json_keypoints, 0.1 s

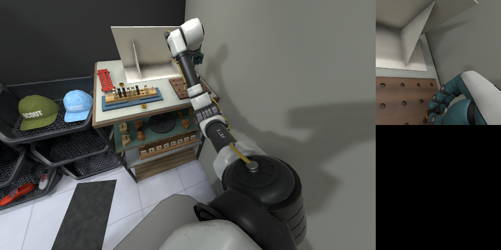R 538 -563 134, 3 -5 -100, 50 -86 6, 3, tips 15 37 124, 24 55 126, 6 55 125, -10 41 57, -22 41 52. Base. Head -46 45. Camera 109 -63 456, 40 -51 -76, -71 -70 9
{"arm": {"points": [534.9, -556.9, 254.2, 532.5, -553.0, 133.8, 543.9, -572.8, 135.1], "thumb": [15.2, 36.9, 124.1], "index": [24.2, 54.9, 126.0], "middle": [6.2, 54.7, 125.4], "ring": [-9.6, 41.5, 57.5], "little": [-21.8, 41.2, 52.1]}, "base": [0.0, 0.0, 0.000], "head": [-0.800, 0.779]}

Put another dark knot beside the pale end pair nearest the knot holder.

{"arm": {"points": [560.1, -502.3, 253.1, 557.8, -499.8, 132.8, 570.4, -515.3, 133.9], "thumb": [15.9, 44.2, 122.2], "index": [23.1, 50.9, 123.7], "middle": [6.0, 50.8, 123.6], "ring": [-9.7, 41.6, 57.4], "little": [-21.5, 41.3, 52.0]}, "base": [0.2, 0.0, 0.000]}
